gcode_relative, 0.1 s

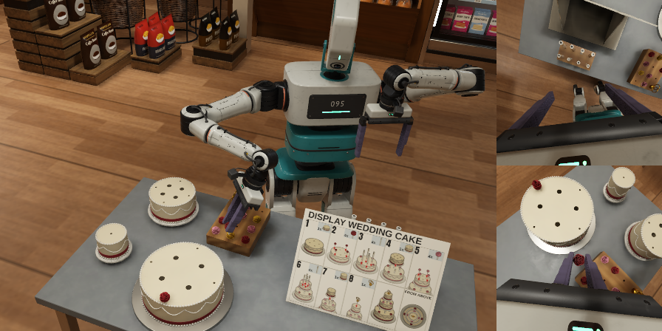R 460 -402 974, 6 -41 -91, -98 -19 1, 28. L 363 87 1167, 0 0 -100, 0 -100 0, 128. Base. Camera 1524 -502 1979, -80 12 -59, 11 99 4

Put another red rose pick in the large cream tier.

T1 G91 G1 X21.1 Y-7.1 Z0.5 A-0.1 B-0.2 C1.0 S19.9
